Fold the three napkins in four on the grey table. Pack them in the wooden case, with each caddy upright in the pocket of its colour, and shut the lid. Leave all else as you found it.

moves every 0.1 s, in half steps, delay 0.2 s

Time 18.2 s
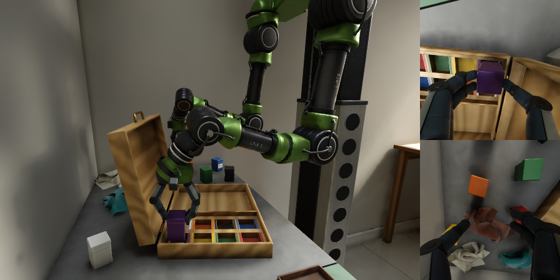C512 R469564495500600500554500416070t500456645i512543646m488542646e552537514 L484574377500600500400500498039t500528645i512472646m488472646e580537408

L502500500
L502502502500502500500
L502506502
L503510504
L502512502
L502514502
L502514502
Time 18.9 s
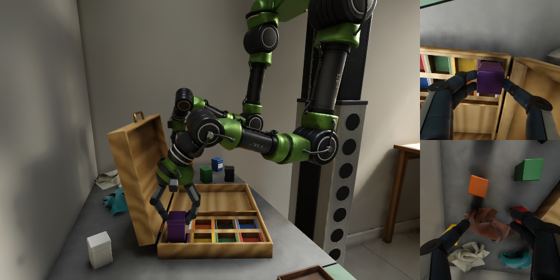C512 R469564495500600500554500416070t500456645i512543646m488542646e552537515 L484575377500600500400500499039t500528645i512472646m488472646e580537408

L502514502
L502514502
L502514500
L502514500
L502514500
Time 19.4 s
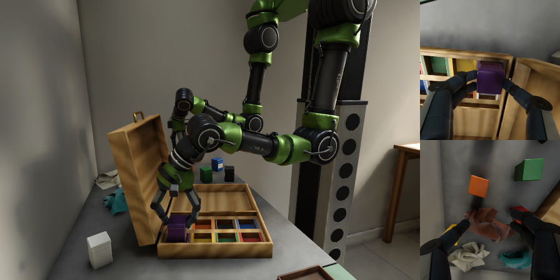C512 R469564495500600500554500416070t500456645i512543646m488542646e552537515 L484579377500600500400500499039t500528645i512472646m488472646e581537409

L502514502
L502512502
hold
hold
hold
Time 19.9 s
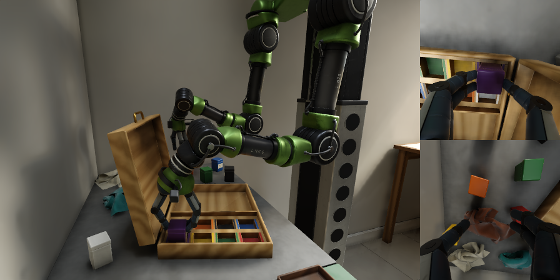C512 R469564495500600500554500416070t500456645i512543646m488542646e552537515 L484582377500600500400500499039t500528645i512472646m488472646e581537409

Lt500494499i500505499m500505499
Lt500499500i500501500m500501500
Lt500501500i500499500m500499500
Lt500502500i500497500m500497500
Lt500503500i500496500m500496500
Lt500504500i500496500m500496500
hold
Li500498500m500498500
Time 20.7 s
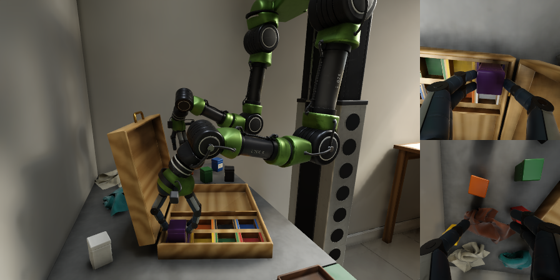C512 R469564495500600500554500416070t500456645i512543646m488542646e552537515 L484582377500600500400500499044t500531645i512470646m488470646e581537409

hold
Lt500501500
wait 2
L502482500t500502500i500498500m500498500
L504462497t500503500i500497500m500497500
L507438483500504502500t500503500i500497500m500497500
L512424465501510504500t500503500i500497500m500497500
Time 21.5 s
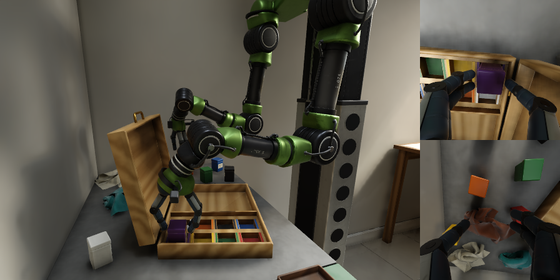C512 R469564495500600500554500416070t500456645i512543646m488542646e552537515 L484582377500600500400500499051t500535645i512466646m488466646e581537409

L518426438501514506500
L520436417501516506500t500503500i500497500m500497500
L520454403501520506500
L514468400501524506500
L495480410501530508500
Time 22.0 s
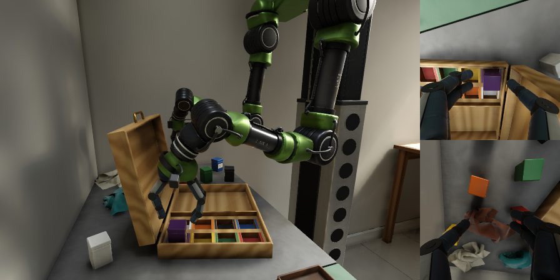C512 R469564495500600500554500416070t500456645i512543646m488542646e552537515 L486569370497600501400497505059t500539645i512463646m488463646e579537406

L472490422501536508500
L446494430504540510500
L424496436504542510500
L411496440504542510500
L404498447504542510500
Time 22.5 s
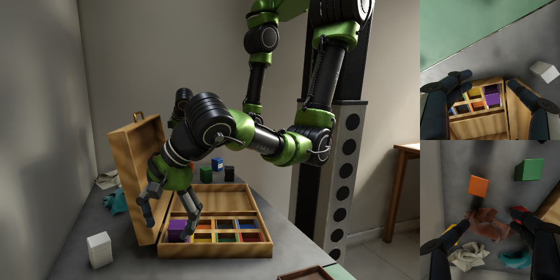C512 R469564495500600500554500416070t500456645i512543646m488542646e552537515 L482566351492600504404492528062t500540645i512461646m488461646e570534397

L403500466505542507500
L402502484505542507500
L403508512505542507500
L404512534505540505500
L408520554505540505500
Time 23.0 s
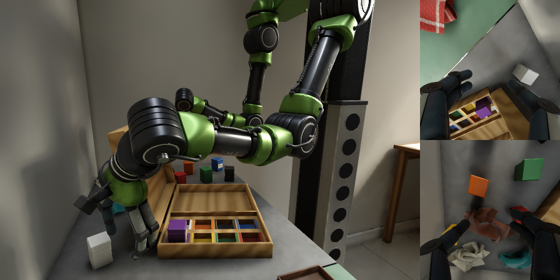C512 R469564495500600500554500416070t500456645i512543646m488542646e552537515 L463566344490599510417486553062t500540645i512461646m488461646e553524383

L414524567505538505500
L426532577505532503500
L437538584503526504500
L452538577500518502500
L468534564500512502500
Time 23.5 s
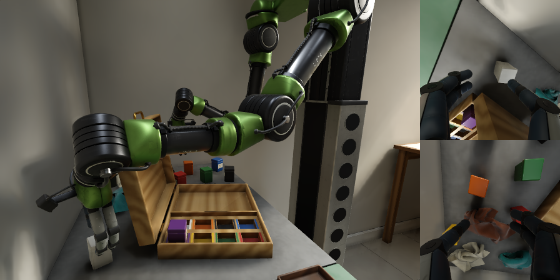C512 R469564495500600500554500416070t500456645i512543646m488542646e553537515 L446571355491598516433482572062t500540645i512461646m488461646e537513378

L483520541
L494510523500504502500
hold
hold
hold
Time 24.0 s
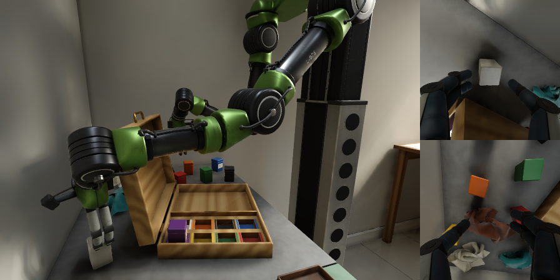C512 R469564495500600500554500416070t500456645i512543646m488542646e553537515 L440576365491598517438481576062t500540645i512461646m488461646e532510381

L502504502
L503510504
L501518504
L501526506
L501530506
L501532506
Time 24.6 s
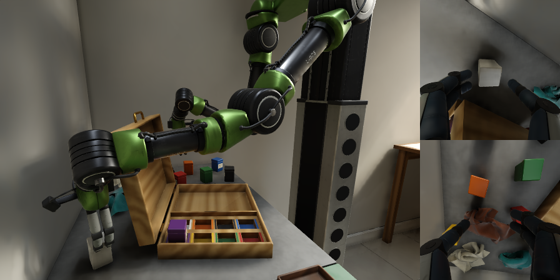C512 R469564495500600500554500416070t500456645i512543646m488542646e553537515 L440578365491598517439481577062t500540645i512461646m488461646e531510381

L501526506
L501520506500498500500
hold
L503506504
hold
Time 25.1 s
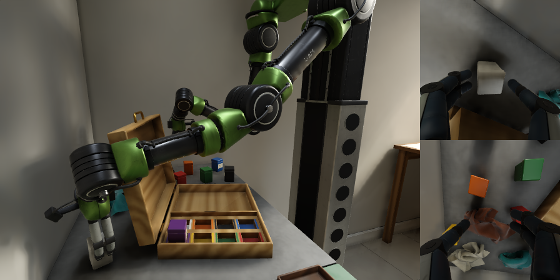C512 R469564495500600500554500416070t500456645i512543646m488542646e553537515 L440584366491598517439481577062t500540645i512461646m488461646e530508381

hold
hold
Lt500496500i500504500m500504500
Lt500495500i500505500m500505500
hold
Lt500495500i500505500m500505500
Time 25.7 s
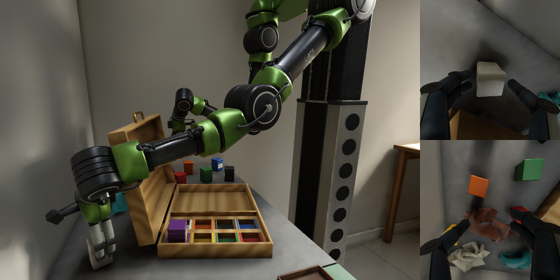C512 R469564495500600500554500416070t500456645i512543646m488542646e553537515 L440585366491598517438481576059t500539645i512463646m488463646e529507381

Lt500495500i500505500m500505500
Lt500495500i500505500m500505500
Lt500495500i500505500m500505500
Lt500495500i500505500m500505500
Lt500499500i500505500m500505500
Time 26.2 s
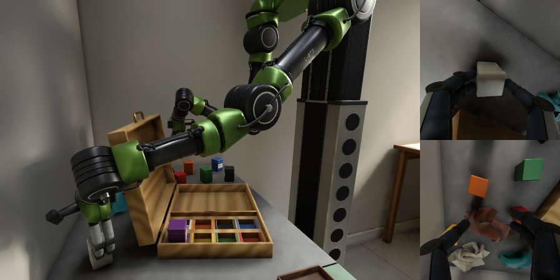C512 R469564495500600500554500416070t500456645i512543646m488542646e553537515 L440585366491598517438481576045t500531645i512469646m488469646e529507381

Lt500498500i500501500m500502500
Lt500493498i500504499m500504499
Lt500488497i500506498m500507498
Li500507498
Lt500489498i500509498m500509498
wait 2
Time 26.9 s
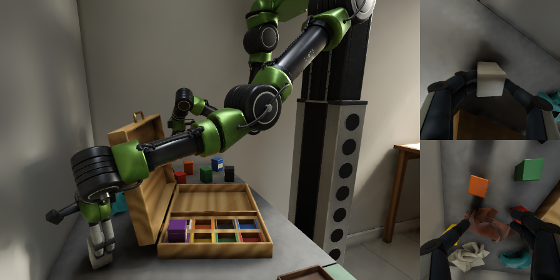C512 R469564495500600500554500416070t500456645i512543646m488542646e553537515 L440585366491598517438481576040t500529645i512471646m488471647e529507381

L505482495
L508466488
L514444473500502500500
L522428462500500500500
L531424446500496500500
L540430434500488500500
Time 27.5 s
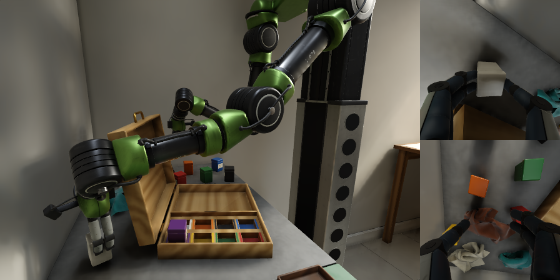C512 R469564495500600500554500416070t500456645i512543646m488542646e553537515 L441580364491598517438481576040t500528645i512472646m488471647e531509381

L548442427500484500500
L554448424500480500500
L564456436500476500500
L573458451500470498500
L587464473500466498500
